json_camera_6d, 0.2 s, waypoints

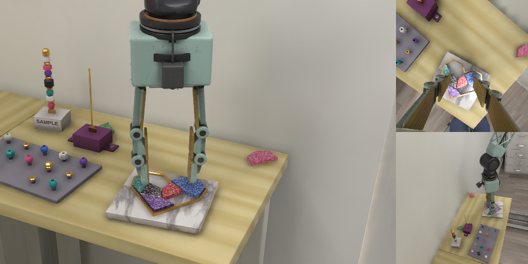R -49 58 949, -3 88 48, 99 -3 12, 66. Camera 560, 3 -88 -47
{"arm": {"position": [-0.049, 0.058, 0.949], "rotation": [-0.117, -0.477, 0.871, 0.993, -0.026, 0.119], "gripper": 0.066}}

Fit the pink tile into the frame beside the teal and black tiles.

{"arm": {"position": [0.040, 0.033, 1.000], "rotation": [-0.103, -0.467, 0.878, 0.994, -0.021, 0.106], "gripper": 0.066}}
